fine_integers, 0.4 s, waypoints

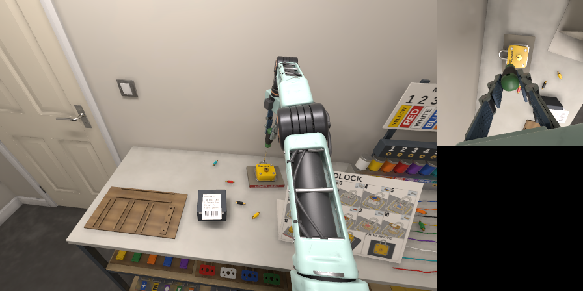R 727 11 274, 5 1 -100, -88 -48 -5, 31. Base. Camera 6 146 773, 77 10 -64, 13 -99 0
72721,1110,27359,-26716,15920,-571,3076,0,0,0

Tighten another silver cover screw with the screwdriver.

72901,-2647,27396,-29274,10677,-880,2,3,11,0
